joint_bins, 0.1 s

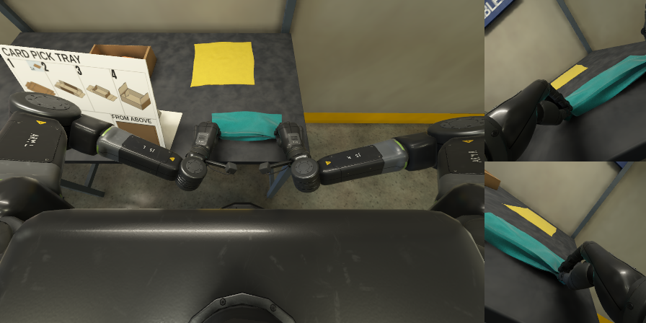R joints 63 45 -118 129 -27 -85 113, 390 -127 33, 51 9 -85, 85 4 52, 0, tips 14 39 124, 21 51 126, 6 51 125, -13 47 121, -28 49 110. L joints 70 35 -125 126 -22 -89 119, 392 90 31, 51 -11 -85, -85 6 -52, 0, tips 13 -44 124, 22 -50 125, 2 -52 127, -12 -47 122, -28 -49 109. Torso joints 325. Base. Head 0 66. Camera 60 -1 572, 39 0 -92, 0 -100 0

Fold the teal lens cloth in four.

126 128 127 128 124 126 129 0 128 128 128 128 128 128 128 128 128 128 128 128 128 128 128 122 129 131 128 123 127 125 0 128 128 128 128 128 128 128 128 128 128 128 128 128 128 128 128 128 128 128 128 128
